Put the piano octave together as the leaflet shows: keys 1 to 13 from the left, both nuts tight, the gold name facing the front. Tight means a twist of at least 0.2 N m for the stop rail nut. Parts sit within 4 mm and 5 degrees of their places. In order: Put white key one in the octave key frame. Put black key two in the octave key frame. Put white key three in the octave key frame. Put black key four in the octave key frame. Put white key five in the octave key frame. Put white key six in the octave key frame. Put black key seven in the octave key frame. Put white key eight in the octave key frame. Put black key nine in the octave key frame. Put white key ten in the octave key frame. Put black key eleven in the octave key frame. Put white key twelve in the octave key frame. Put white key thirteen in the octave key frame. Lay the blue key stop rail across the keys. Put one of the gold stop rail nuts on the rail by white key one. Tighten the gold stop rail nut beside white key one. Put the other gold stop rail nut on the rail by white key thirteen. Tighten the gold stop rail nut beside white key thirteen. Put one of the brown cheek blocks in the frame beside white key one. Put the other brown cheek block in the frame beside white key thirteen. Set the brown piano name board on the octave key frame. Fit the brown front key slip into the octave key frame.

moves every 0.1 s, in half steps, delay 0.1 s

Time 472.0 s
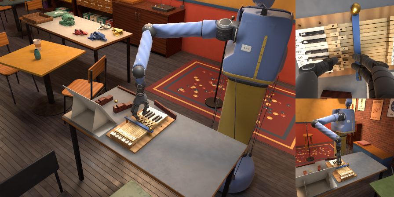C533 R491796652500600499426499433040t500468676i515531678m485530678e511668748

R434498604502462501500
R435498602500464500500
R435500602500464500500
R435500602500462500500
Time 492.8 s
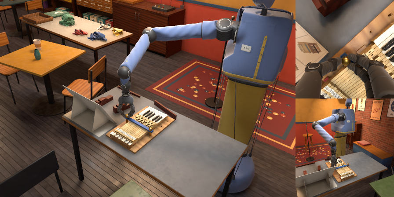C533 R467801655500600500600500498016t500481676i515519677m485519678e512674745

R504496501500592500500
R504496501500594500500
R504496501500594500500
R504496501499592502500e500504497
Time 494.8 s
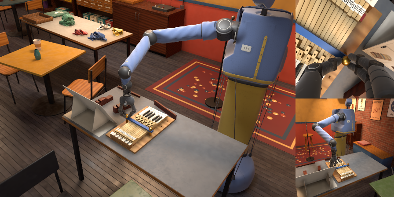C533 R468801655499600500401499516016t500481676i515519677m485519678e513680747

Rt500505498i500497499m500496498
Rt500501500i500499500m500499500
Rt500499500i500501500m500501500
Rt500498500i500503500m500502500
Rt500497500i500504500m500504500
Rt500497500
Rt500497500
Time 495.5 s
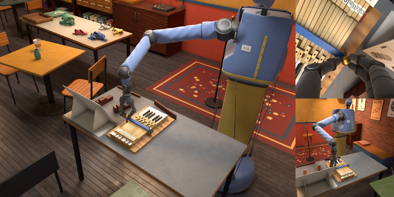C533 R468801655500600500401500516021t500478677i515522677m485522678e513680747

hold
R502496501500488500500
R503494503500456500500t500499500
R502494504500428500500
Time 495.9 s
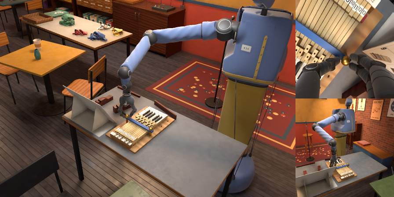C533 R468801655500600500401500512026t500475677i515523678m485524678e513680747

R502496504500414500500
R502496504500408500500
R502496501500408500500e498492493
R502494501499406502500
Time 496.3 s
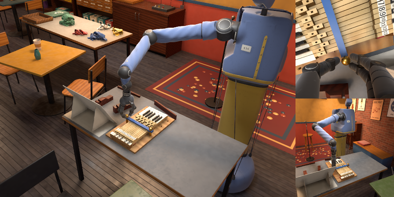C533 R468801655500600500417500444027t500475677i515523678m485524678e513679747

R500494503500406500500
R499496504500408500500
R499498502500406500500
R502496501500406500500
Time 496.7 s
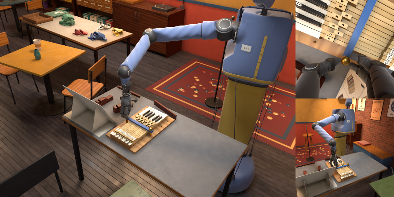C533 R468801656500600500474500403027t500474677i515523678m485524678e512677747

R501496498500406500500
R500496500500408503500
R500496500500408503500e496492489
R500496500500406500500
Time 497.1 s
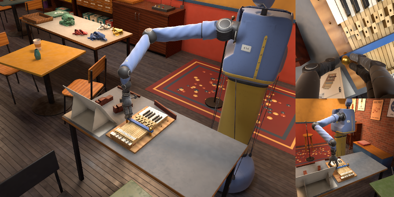C533 R467801655499600500545500411027t500474677i515523678m485524678e512677747

R501494498500406500500
R503496500500406500500
R503496500500408500500
R503496497500406500500
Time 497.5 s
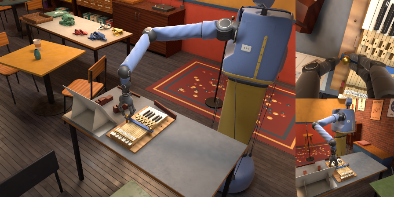C533 R467801655500600500593500462027t500474677i515523678m485524678e512675746

R503496497500406500500
R504496498500408503500
R504496498500408503500
R503496500500406500500e496492486
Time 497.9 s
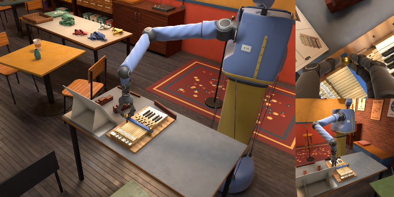C533 R467801654499600500595501532027t500474677i515523678m485524678e512674745

R503496500500406500500
R504494498500408500500
R507496501500406500500
R506496500500406500500
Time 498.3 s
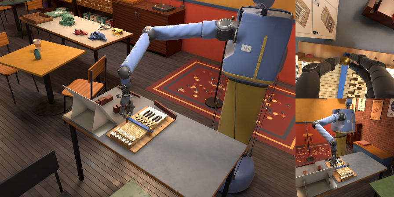C533 R467801654500600500549500587027t500474677i515523678m485524678e511672744

R504496501500408500500
R504496501500406500500
R506496502500406500500
R506496502500406500500
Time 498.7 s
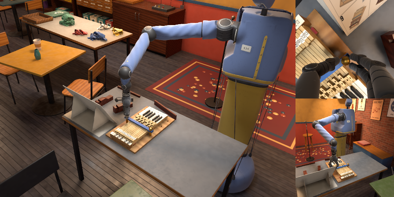C533 R468801654500600500479500598027t500474677i515523678m485524678e511671744

R504496501500412500500
R504496501500416500500e500492494
R504496501499438502500t500505500i500496501m500495500
R503496503499472502500
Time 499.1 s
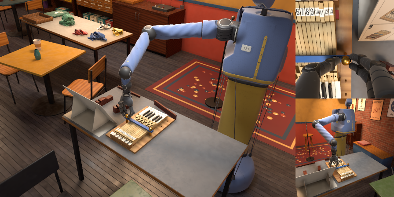C533 R468801654500600500424500565026t500475677i515523678m485524678e511670744

R503498503500494500500t500505500i500496500m500495500
Ri500494500m500495500
R503496500t500500499i500494500m500499500
Rt500503499i500499499m500498499
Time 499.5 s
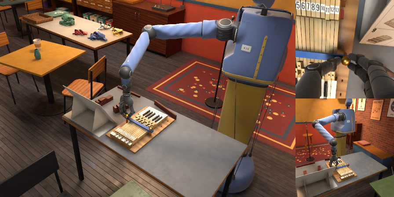C533 R468801654499600500420500560018t500479677i515519679m485519679e511669744

Rt500508498i500497498m500495498
Rt500509497i500496498m500494498
R503496500500518500500
R503496500500550500500i500495498m500493498
R500496500500574500500
R500496500500588500500t500508497i500494498
